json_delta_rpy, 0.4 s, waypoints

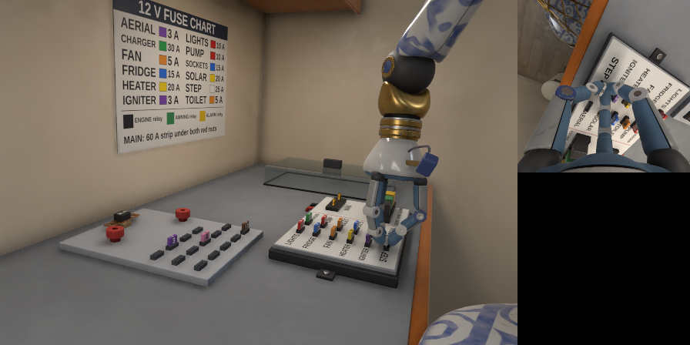R 336 -121 45, -4 16 -99, 97 25 0, 0, tips 0 -9 145, 5 6 145, -4 5 144. Base. Camera 145 435 254, 61 -76 -21, -77 -63 5

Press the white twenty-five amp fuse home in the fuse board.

{"arm": {"position": {"x": 1.2, "y": -3.4, "z": 2.8}, "rotation": {"roll": 0.7, "pitch": -0.2, "yaw": 0.0}, "grip": 0.34, "thumb": {"thumb_x": 0.0, "thumb_y": 33.2, "thumb_z": -27.6}, "index": {"index_x": -36.1, "index_y": -23.4, "index_z": -43.2}, "middle": {"middle_x": 35.2, "middle_y": -23.3, "middle_z": -42.9}}}
